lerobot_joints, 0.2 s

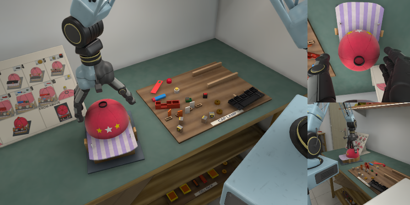R joints -17 33 0 109 0 38 -42, 658 180 131, 0 0 -100, 51 86 0, 152, tips 0 -98 173, 30 81 178, 0 86 178, -30 80 179. Torso joints 553. Camera 77 481 656, 56 -52 -64, -71 -70 -6
{"j1.pos": -16.9, "j2.pos": 33.2, "j3.pos": -0.2, "j4.pos": 109.3, "j5.pos": 0.2, "j6.pos": 37.5, "j7.pos": -42.5, "grip.pos": 100, "thumb_x.pos": 0.0, "thumb_y.pos": -97.9, "thumb_z.pos": 173.2, "index_x.pos": 30.3, "index_y.pos": 81.1, "index_z.pos": 178.3, "middle_x.pos": 0.0, "middle_y.pos": 86.4, "middle_z.pos": 178.1, "ring_x.pos": -30.3, "ring_y.pos": 80.4, "ring_z.pos": 178.8, "t1.pos": 552.7}

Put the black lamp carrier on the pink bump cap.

{"j1.pos": -15.4, "j2.pos": 29.8, "j3.pos": -2.4, "j4.pos": 111.2, "j5.pos": 2.1, "j6.pos": 39.5, "j7.pos": -38.4, "grip.pos": 100, "thumb_x.pos": 0.0, "thumb_y.pos": -107.9, "thumb_z.pos": 166.2, "index_x.pos": 30.3, "index_y.pos": 99.1, "index_z.pos": 173.3, "middle_x.pos": 0.0, "middle_y.pos": 98.4, "middle_z.pos": 173.1, "ring_x.pos": -30.3, "ring_y.pos": 98.4, "ring_z.pos": 173.8, "t1.pos": 552.6}
